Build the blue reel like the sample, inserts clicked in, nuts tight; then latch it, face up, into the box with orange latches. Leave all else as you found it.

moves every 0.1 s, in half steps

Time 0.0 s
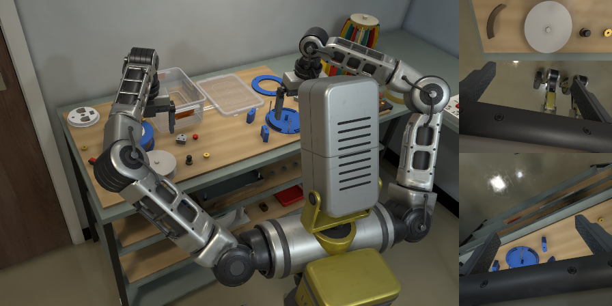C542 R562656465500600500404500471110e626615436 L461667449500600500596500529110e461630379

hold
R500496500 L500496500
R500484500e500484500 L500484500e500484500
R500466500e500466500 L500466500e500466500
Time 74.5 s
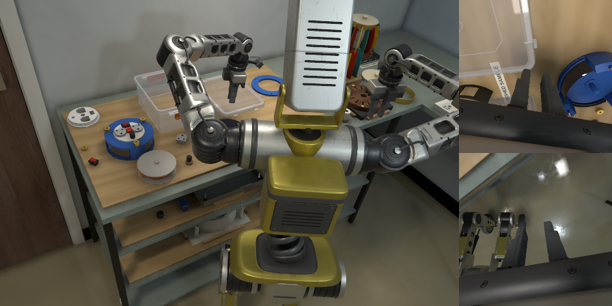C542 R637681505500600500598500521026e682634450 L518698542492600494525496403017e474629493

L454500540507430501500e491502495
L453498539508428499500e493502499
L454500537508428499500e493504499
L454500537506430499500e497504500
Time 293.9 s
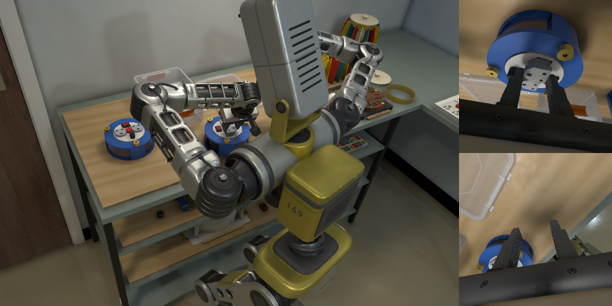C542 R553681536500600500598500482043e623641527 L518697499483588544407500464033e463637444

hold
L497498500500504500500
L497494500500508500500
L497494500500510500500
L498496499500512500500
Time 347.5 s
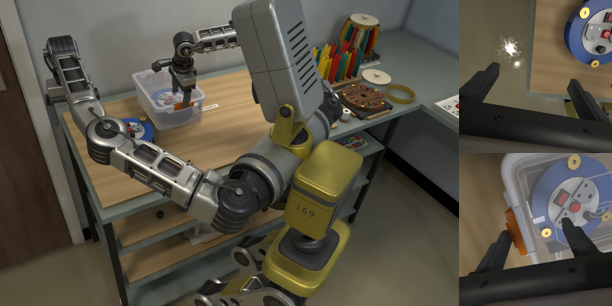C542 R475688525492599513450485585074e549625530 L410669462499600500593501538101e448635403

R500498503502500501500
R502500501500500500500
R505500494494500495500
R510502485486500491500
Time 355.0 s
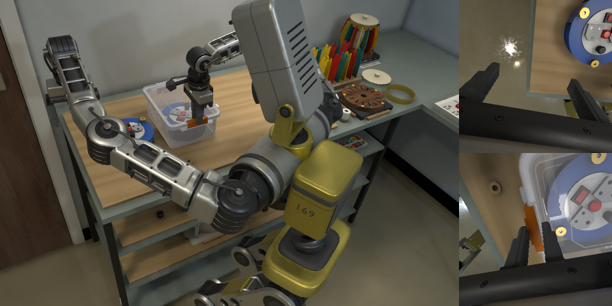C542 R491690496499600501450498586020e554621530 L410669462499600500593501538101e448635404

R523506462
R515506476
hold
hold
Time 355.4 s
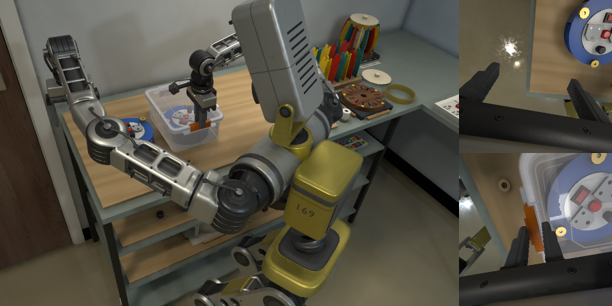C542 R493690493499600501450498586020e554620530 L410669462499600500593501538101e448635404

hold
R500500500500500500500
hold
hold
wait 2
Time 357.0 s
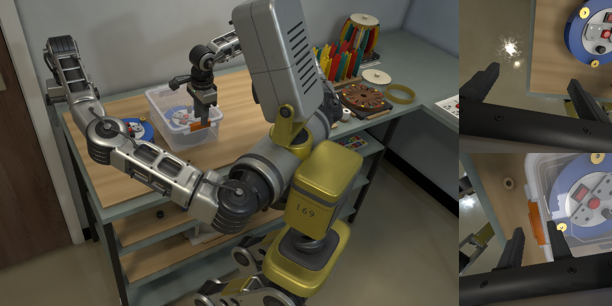C542 R494685492500600500449500586034e555619530 L410669462499600500593501538101e448635404

R500482500
hold
R500500500
R500500500
B500500501
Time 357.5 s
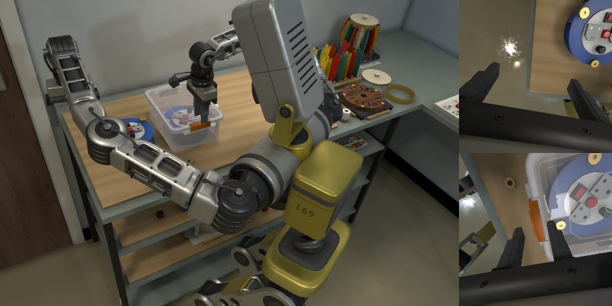C542 R494683492500600500449500586034e555619529 L410669462499600500593501538101e448635404

B500500508
B500500522
L500500497 B500500539
L498500496 B500500553
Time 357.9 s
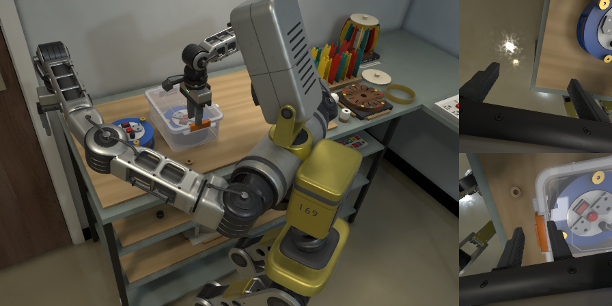C542 R488683487500600500442500582034e548619529 L406669449499600500589501545101e449635397

R498500496 B500500563
L498500499 B500500569
B500500571
B500500568
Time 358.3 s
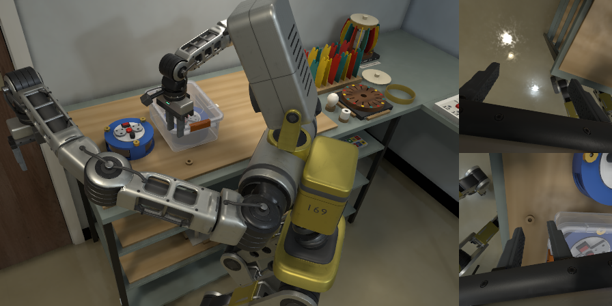C542 R474683471500600500427500568034e525619524 L402669417499600500578501563101e455635375

B500500561
B500500551
R500500503 B500500538
B500500523
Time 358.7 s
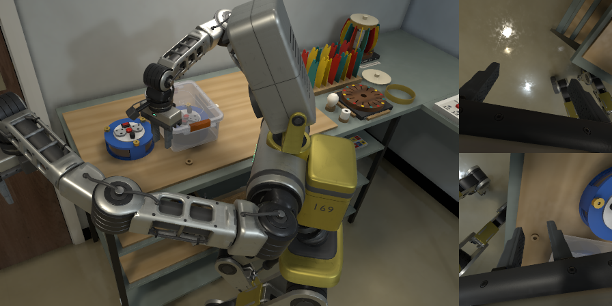C542 R467683459500600500418500557034e509619518 L404669396499600500569501573101e462635360

L500500503
R500500503 L501500506
L500500503
hold
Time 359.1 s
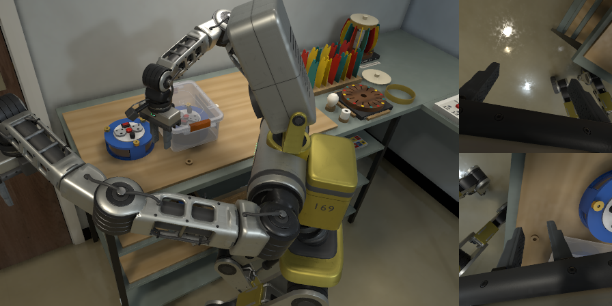C542 R467683459500600500418500557034e507619518 L404669395499600500568501573101e463635359

hold
hold
hold
R501498514496506502540
R500496534491516505500
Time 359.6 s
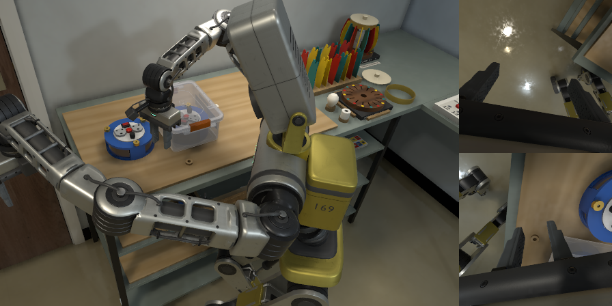C542 R467683459500600499419500558040e508619519 L404669395499600500568501573101e463635359

R503494565484528510500
R504490592477540512500
R505486610470548511500
R506486619467552509500
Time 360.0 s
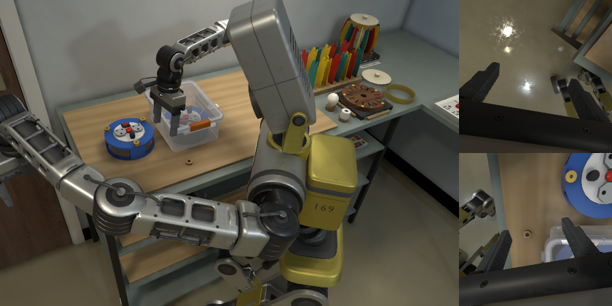C542 R468681477489598484437506577074e526627536 L404669395499600500568501573101e463635359

R506486622464554506500e621564558
R506484624462552505500e612564541
R506484624461550504500e598564526
R506484624459550500500
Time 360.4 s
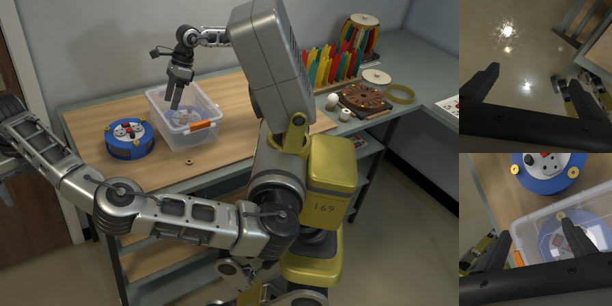C542 R469678504475590463470529591074e550641545 L404669395499600500568501573101e463635359

R505484623457548496500
R505482623455546494500
R507482623452542492500
R507482623451540490500
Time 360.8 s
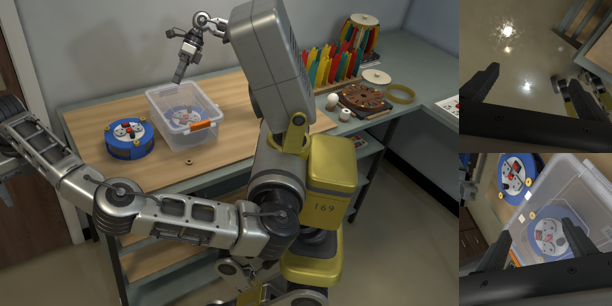C542 R470674530463575445502559580074e560648546 L404669395499600500568501573101e463635359

R506482619452538489500
R504486615453534487500
R504516599459526487500
R502556577468520489500
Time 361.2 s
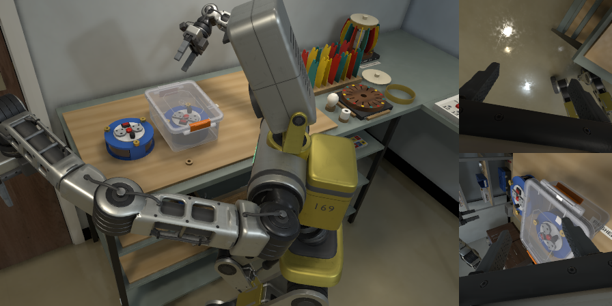C542 R472673555454557433525581552074e553647546 L404669395499600500568501573101e463635359

R490582531479512493500e459506497
R479590488
R474570468
R482544472
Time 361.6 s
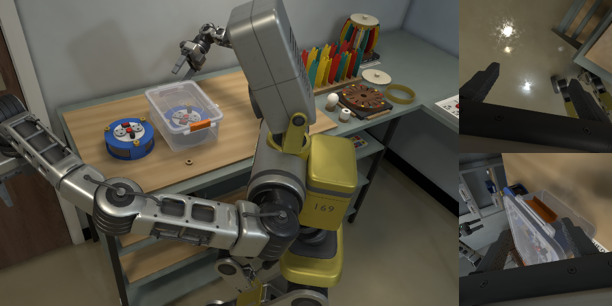C542 R469689556452552430530585543074e547649546 L404669395499600500568501573101e463635359

R489520485
hold
R498500499
hold
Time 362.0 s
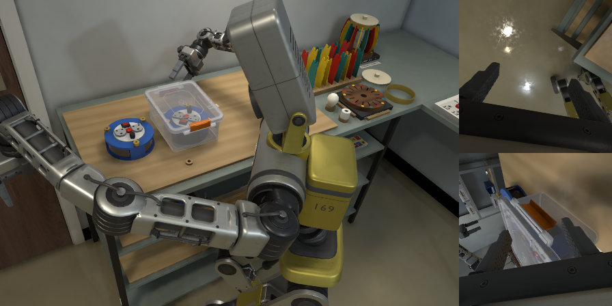C542 R467692554452553430530585543074e547650546 L404669395499600500568501573101e463635359

hold
hold
R495506491
R488514483
R485516480
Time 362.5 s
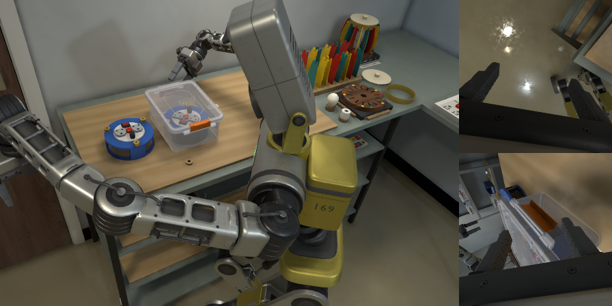C542 R466693552452553430530585543074e547650546 L404669395499600500568501573101e463635359

R485514480
R492504488
R497496497
R497490503
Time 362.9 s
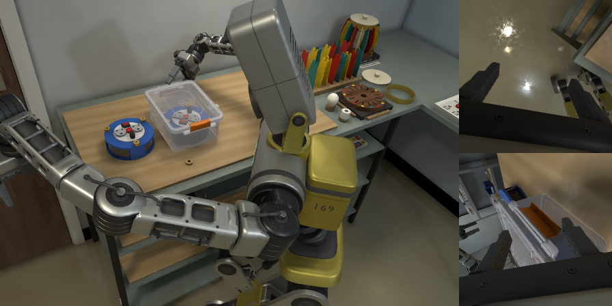C542 R464695549452553430530585543074e547650546 L404669395499600500568501573101e463635359

R496492505
R495492506
R495494506
R495494506502500501500
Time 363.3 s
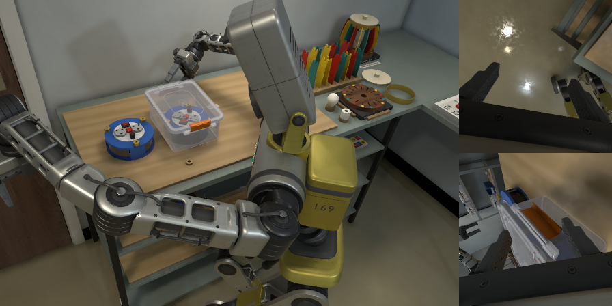C542 R463693551452553430530585543075e545650546 L404669395499600500568501573101e463635359

R495496506504496501500
R495494506511488499500
R495494503521480499500
R495492496531472500500
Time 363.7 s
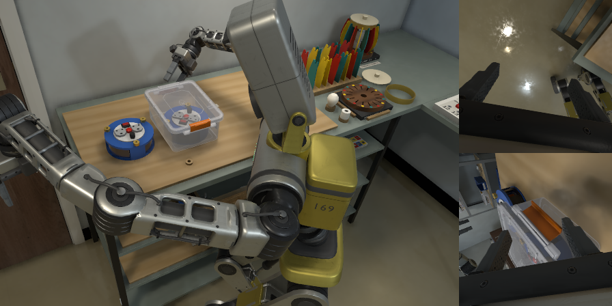C542 R462693552457559432526581553075e541649545 L404669395499600500568501573101e463635359

R498488490538466498500
R501490486541462498500
R506492484541460498500
R508494484541458498500
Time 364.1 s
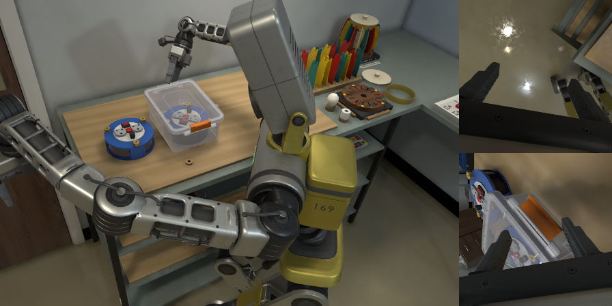C542 R462691550475578443509561579075e537643544 L404669395499600500568501573101e463635359

R510496482541458498500
R512498482541458498500
R512496482541460498500
R515496482541460498500
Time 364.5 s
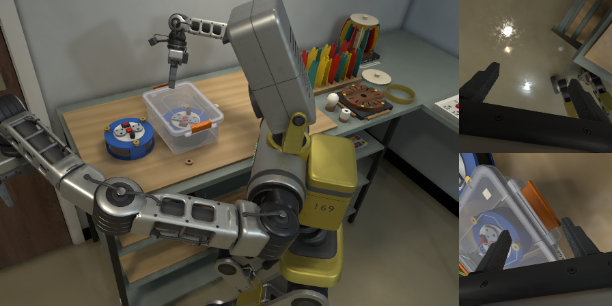C542 R464690547490593464484534593075e538639543 L404669395499600500568501573101e463635359

R517496480539460496500
R514496483529468496500
R510496485521478497500
R506500489510488498500
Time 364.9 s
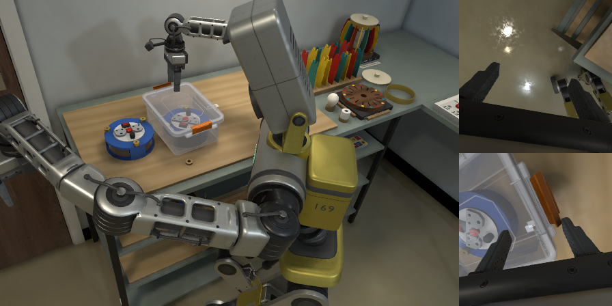C542 R467688544498599487463512592075e540636543 L404669395499600500568501573101e463635359

R502504494501494498500
hold
hold
hold
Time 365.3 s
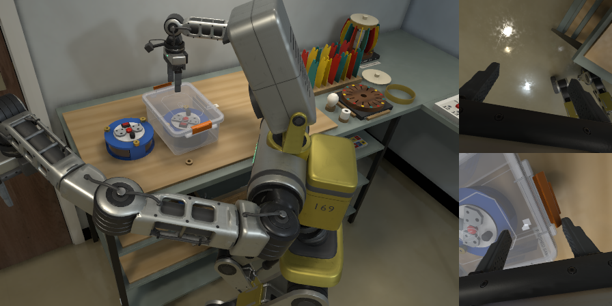C542 R467688544498599488461510591075e540636543 L404669395499600500568501573101e463635359

R492504506
R484504513494502501500
R475508505482508500500
R470510493469516500500
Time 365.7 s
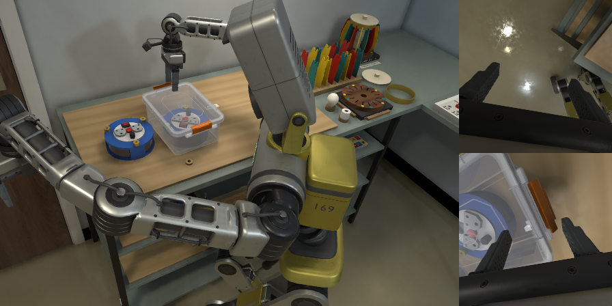C542 R464689545498598482463516592074e536636542 L404669395499600500568501573101e463635359

R473508495462528499500
R479504506460536501500
R486502514459540500500
R489502514459540500500
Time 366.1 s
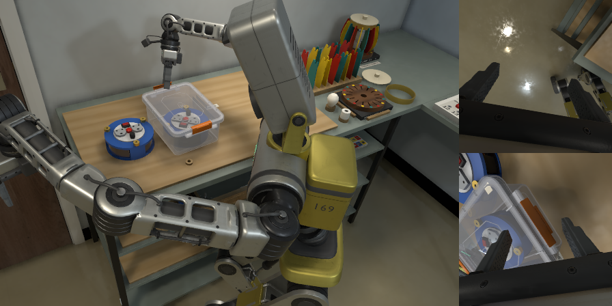C542 R459690546491589456485543589074e530640541 L404669395499600500568501573101e463635359

R489502514460540501500
R493502512464534499500
R502502501476522498500
R507500488490510500500
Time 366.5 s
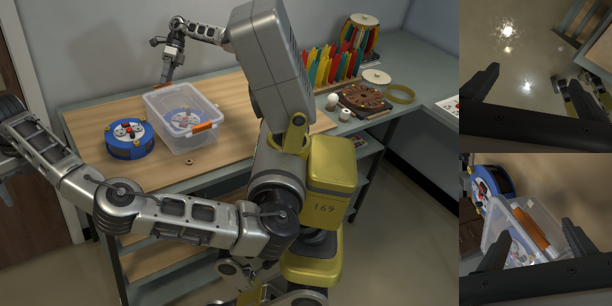C542 R458691548478576438506564577074e529645541 L404669395499600500568501573101e463635359

R511500483504496501500
R512500482517484501500
R511500483530472501500
R511498483538464501500
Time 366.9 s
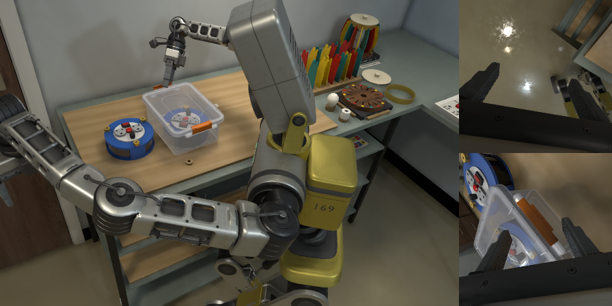C542 R460691544484582445498555583074e534643543 L404669395499600500568501573101e463635359

R513498485541460500500
R513498485541460500500
R514496486541460500500e510474498
R516494484540460502500
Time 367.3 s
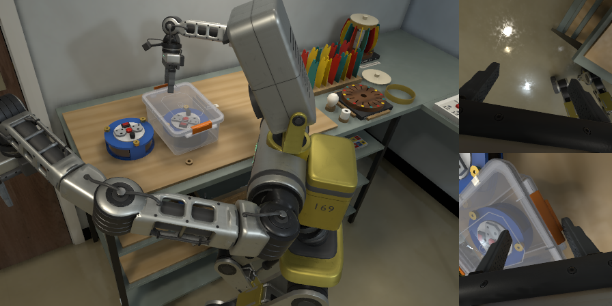C542 R463690541496595470471528592074e536638542 L404669395499600500568501573101e463635359

R513492487533468501500
R509494489521478499500
R506494492511488499500
hold
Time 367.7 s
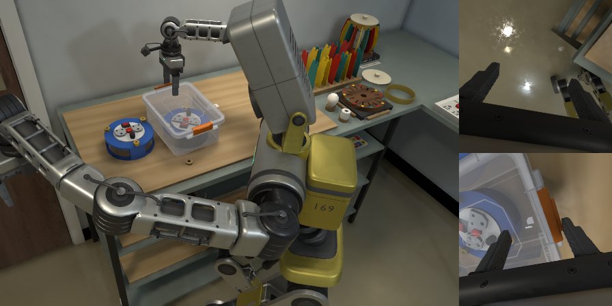C542 R465689539499599488454511588075e537636542 L404669395499600500568501573101e463635359

hold
hold
R495500506506494499500
R489500514511488499500
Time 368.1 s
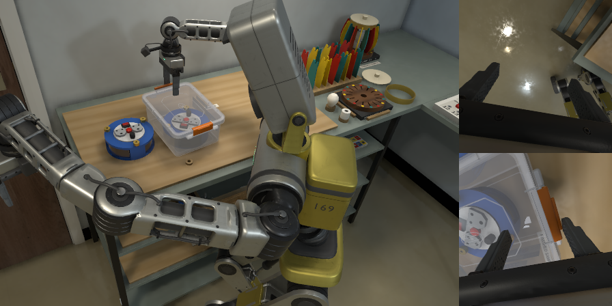C542 R465689539500599490453509588074e537636542 L404669395499600500568501573101e463635359

R485502518516484500500
R486506520516484500500
R491510514510490500500
R496510505
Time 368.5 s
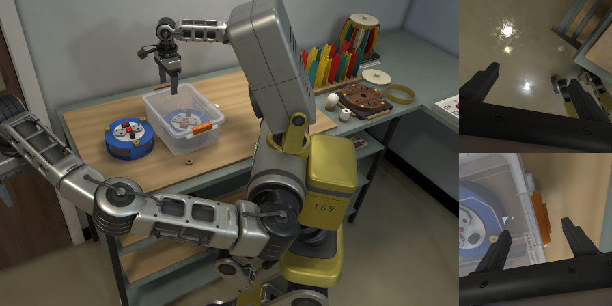C542 R462690543500600499444501583074e534635541 L404669395499600500568501573101e463635359

R499510502
hold
hold
R499510502502500501460
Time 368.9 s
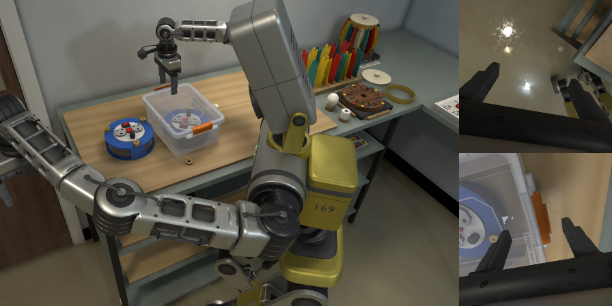C542 R462690543500600499443501582074e534635541 L404669395499600500568501573101e463635359

R499508502502500501460
R499510502502500501460
R500510503500500500460
R502510501500500500464
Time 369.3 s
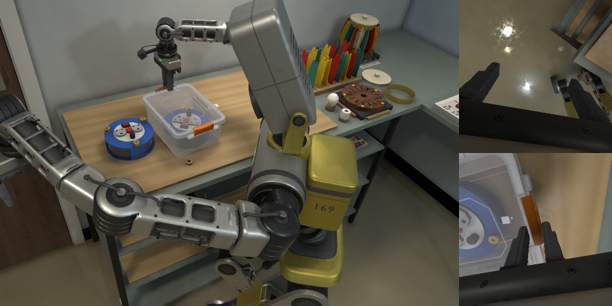C542 R462690543500600500443500582020e534635541 L404669395499600500568501573101e463635359

hold
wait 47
R493508515
R486506530
R479506547
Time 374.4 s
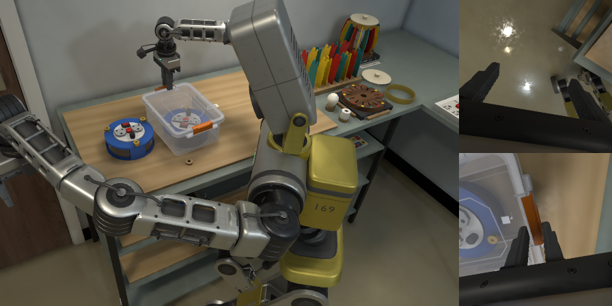C542 R461690545500600499443501582020e532635540 L404669395499600500568501573101e463635359

R474506556
R472506560
R472506560
R472506560
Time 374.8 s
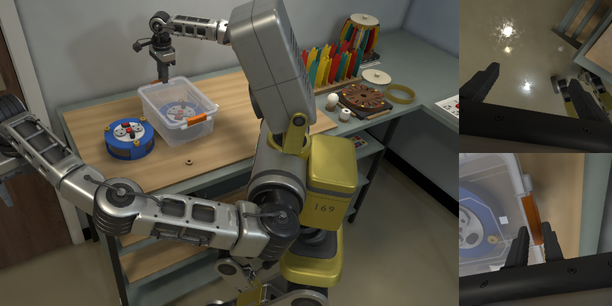C542 R455690556500600499443501582020e525636538 L404669395499600500568501573101e463635359

R472506560
R475506552
R480506540
R490506525
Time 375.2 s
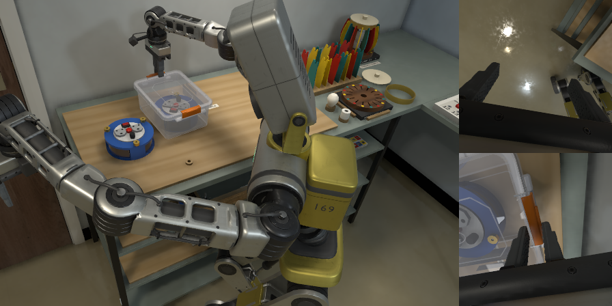C542 R450690566500600499443501582020e513638532 L404669395499600500568501573101e463635359

R494506513
hold
hold
hold
R499502502500500500500
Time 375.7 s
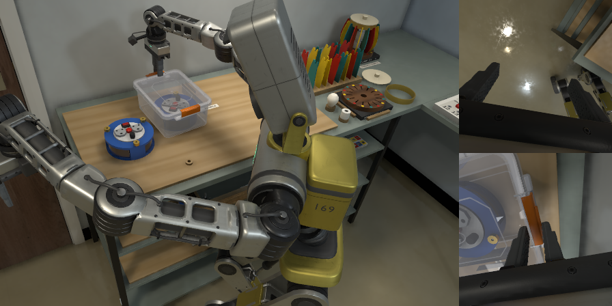C542 R450690566500600499443501582020e512639531 L404669395499600500568501573101e463635359

hold
hold
hold
R500500500
hold
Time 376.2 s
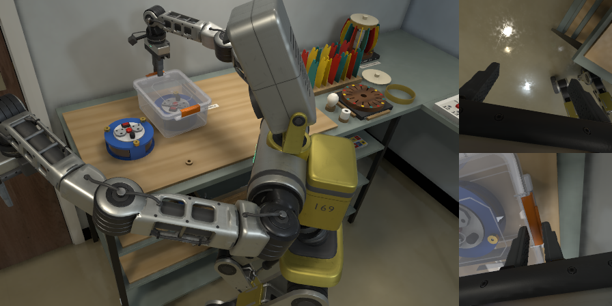C542 R450690566500600499443501582020e512638531 L404669395499600500568501573101e463635359

hold
hold
R500500500500500500514
hold
hold
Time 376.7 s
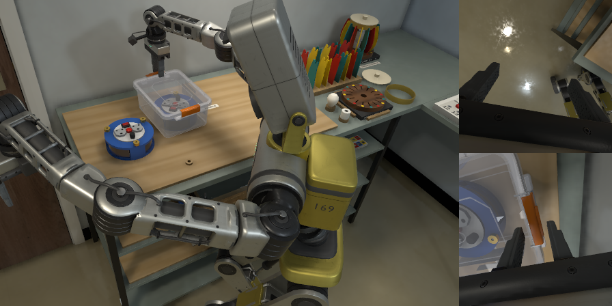C542 R450689566500600499443501582034e512638531 L404669395499600500568501573101e463635359

hold
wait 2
R499488504502502501540
R500472503502500501540
R512458479502488501538
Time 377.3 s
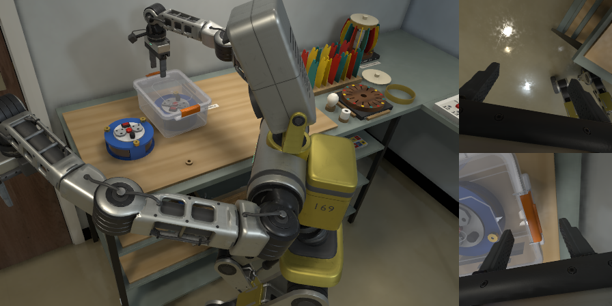C542 R450687567500600499443500582074e512637531 L404669395499600500568501573101e463635359

R525450454501476498500
R536458434501468498500
R541476419500462500500
R546488413500458500500
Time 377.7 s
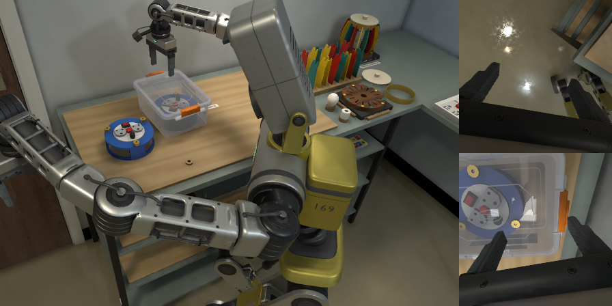C542 R457679554500600501426499567090e527632537 L404669395499600500568501573101e463635359

R553490401498452499500
R556488388498446499500
R561486382498442499500
R560486384498442499500e535500508
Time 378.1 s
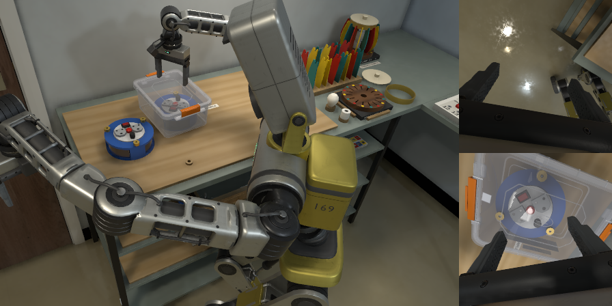C542 R469676531499600501406499535090e539633542 L404669395499600500568501573101e463635359

R558488389498446499500e523496504
R552490400498452499500e513494500
R538494425497464497500
R524496452497476497500
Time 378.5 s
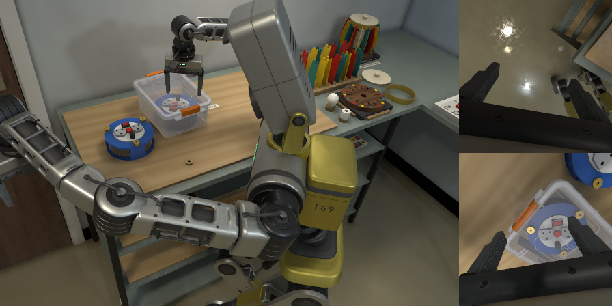C542 R479674511499600501400499501090e543632542 L404669395499600500568501573101e463635359

R511498478
hold
hold
hold
